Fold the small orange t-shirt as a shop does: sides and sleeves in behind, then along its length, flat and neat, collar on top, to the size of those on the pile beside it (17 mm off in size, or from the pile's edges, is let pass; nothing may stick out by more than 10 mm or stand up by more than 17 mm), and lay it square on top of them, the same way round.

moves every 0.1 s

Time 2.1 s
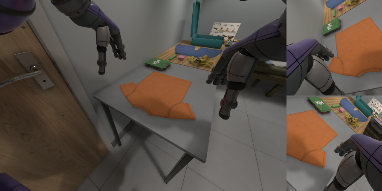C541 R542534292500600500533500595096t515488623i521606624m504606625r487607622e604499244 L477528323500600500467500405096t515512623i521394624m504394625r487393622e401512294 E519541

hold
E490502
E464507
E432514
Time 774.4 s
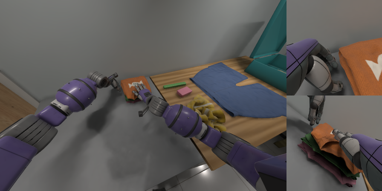C547 R499619352488592537464461585029t556604574i527643597m504653602r482644597e577591272 L457613376537591516539500408032t514477624i521430625m504429625r488429621e421567275 E489547

L500501500t501500500
hold
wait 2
R500501500 L501500501
R500502500
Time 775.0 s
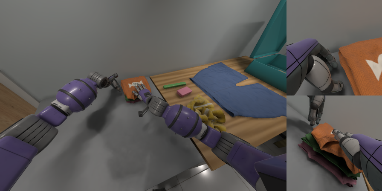C547 R498619352488592537464461585029t556604574i527643597m504653602r482644597e576591272 L457614376537591516539500408032t515477624i521430625m504429625r488429621e421567275 E489547

R500505500e502498500
R500506500 L501500500
R500507500 L502500500
R500508499 L502501501
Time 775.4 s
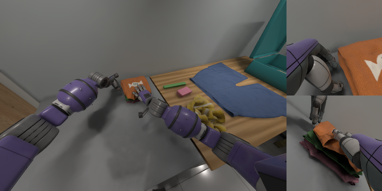C547 R498622352488592537464461585029t556604574i527643597m504653602r482644597e576591272 L457614376537591516539500408032t515477624i521430625m504429625r488429621e422567275 E489547

R500507500 L502500501
R500506500 L503500501
R500505500 L503499501
R500504500 L503499501
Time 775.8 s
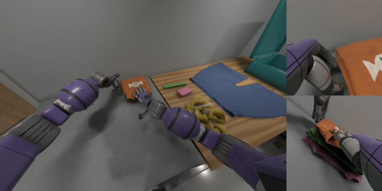C547 R498625352488592537464461585029t556604574i527643597m504653602r482645597e576592271 L458614377537591516539500408032t515477624i521430625m504429625r488429621e423567276 E489547

R499503500 L503499501
R499503500 L504498502
R499503500 L504498502
R500503500 L505498502
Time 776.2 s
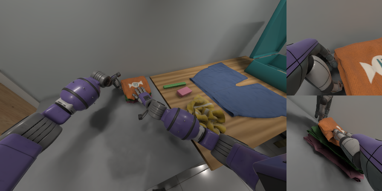C547 R498626352488592537464461585029t556604574i527643597m504653602r482645597e575593271 L460613377537591516539500408032t515477624i521430625m504429625r488429621e424567276 E489547

Ri500500499 L505498502
R499502500 L504497502
R499502500 L504498502
L505498501
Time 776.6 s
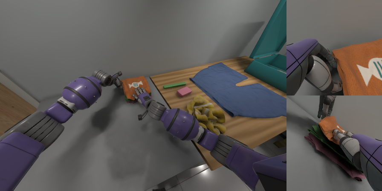C547 R498627352488592538464461585029t556604574i527643596m504653602r482645597e575593270 L462612378537591516539500408032t515477624i521430625m504429625r488429621e425566277 E489547

R500501499r500500501 L505499501
R499501499i500500501 L505499502
R499502500 L505499502
L505498502
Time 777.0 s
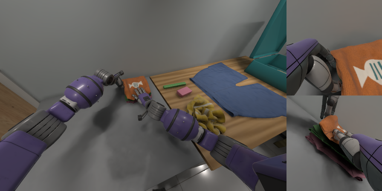C547 R498627351488592538464461585030t556604574i526644596m504653601r482645597e575593270 L464612379537591516539500408032t515477624i521430625m504429625r488429621e427566278 E489547

Rm500500501 L504499502
R499501500i501499501 L504499502
L503500501t499500500
L502500500
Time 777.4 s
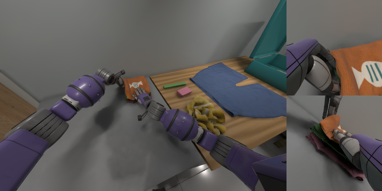C547 R497627351488592538464461585030t556604574i527643597m504654602r482645597e575593270 L466611379537591516539500408032t515477624i521430625m504429625r488429621e428566279 E489547

Rm500500499 L501500500
hold
Rm500499500 Lt501501500
Rr501499501
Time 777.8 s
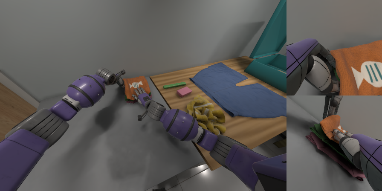C547 R497627351488592538464461585029t556604574i527643597m504653601r482645597e575593270 L466611379537591516539500408032t514477624i521430625m504429625r488429621e428566279 E489547

Rm500500501
Lt501500500
hold
Lt501500500
Rm500500499
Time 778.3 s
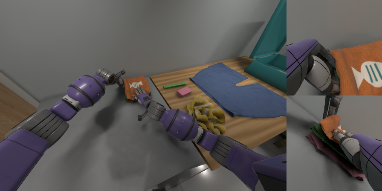C547 R497627351488592538464461585030t556604574i527643597m504654602r483645598e575593270 L466611379537591516539500408033t515477624i521430625m504429625r488429621e428566279 E489547

L499500500t501500500
R500500500m500499500
Rr499500500 L498500499
Rm500500501 L497501499
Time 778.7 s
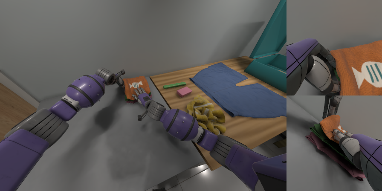C547 R497627351488592537464461585029t556604574i527643597m504653601r483645598e575593270 L465611379537591516539500408032t515477624i521430625m504429625r488429621e428566279 E489547

R500500500 L495501499
R500499500 L495500499
L494500498
R500499500m500500499 L494501498
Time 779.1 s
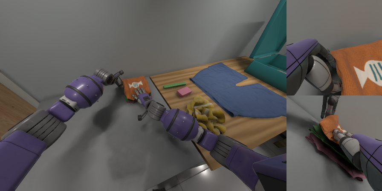C547 R497627351488592537464461585030t556604574i527643597m504654602r482645597e575593270 L463611379537591516539500408033t515477624i521430625m504429625r488429621e426566278 E489547

L494501498
R500499500m500499500 L494500498
R500499500m500500501 L494500497
R500498500 L495500497
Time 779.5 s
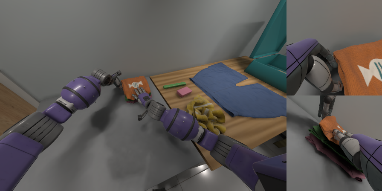C547 R497627351488592537464461585029t556604574i527643597m504654601r482645598e575593270 L461612378537591516539500408033t515477624i521430625m504429625r488429621e424567277 E489547

R500496500 L496500498
R500495500 L496499498i500499500
R501492500 L496498497
R502490500 L495498496t500501500m500499500r500499500
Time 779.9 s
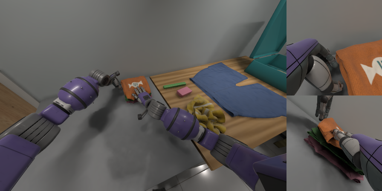C547 R497624351488592537464461585029t556604574i527643597m504654602r482645598e575593271 L459611376537591516539500408033t515477624i521429625m504429625r488429621e422567276 E489547

R503488499 L495498496e491498497
R503487499 L496498496
R503487499 L496497496
R503487499 L496497497i500499500
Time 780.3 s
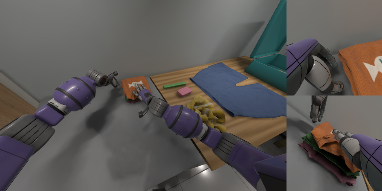C547 R499619351488592537464461585029t556604574i527643597m504654602r482645598e577591272 L457610375537591516539500408034t515478624i521429625m504428625r488428621e419566274 E489547

R503488499 L496498497
R502489500 L498499498
R501492500 L498499498
R501495500
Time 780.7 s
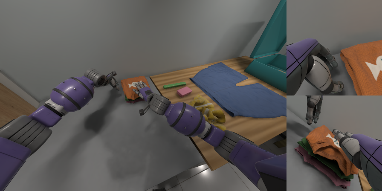C547 R500614350488592537464461585029t556604574i527643597m504654602r482645598e578590273 L456609374537591516539500408035t515478624i521428625m504428625r488428621e418566273 E489547

hold
L500500500
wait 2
R501499500e504496502 L500498498501501501500t500502500i500499500m500498500r500499500
R503497500500499500500e506495502 L500496495501501502500t500503500i500497500m500497500r500497500
